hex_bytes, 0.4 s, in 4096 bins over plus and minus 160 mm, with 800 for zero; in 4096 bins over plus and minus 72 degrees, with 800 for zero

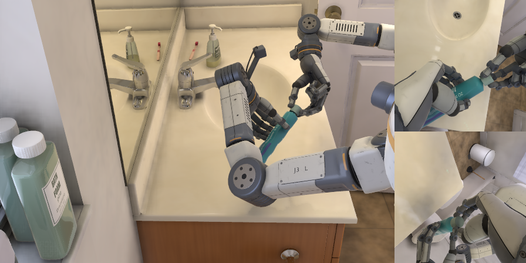R 223 633 1029, -63 44 -64, 75 54 -37, 15, tips 14 31 124, 25 61 125, 5 61 124, -10 43 56, -22 42 51. L 173 659 989, 76 63 -15, 32 -56 -77, 35, tips 15 -21 124, 21 -71 126, 5 -72 125, -13 -73 121, -28 -68 109. Camera 820, -3 56 83, 100 5 0

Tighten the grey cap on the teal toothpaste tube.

7FC8017CF8018017CDA107BA6C28318148F08198128F98278017F08167FB7FB816800800800800800800C8B800800800800800800800800800800800800800800800
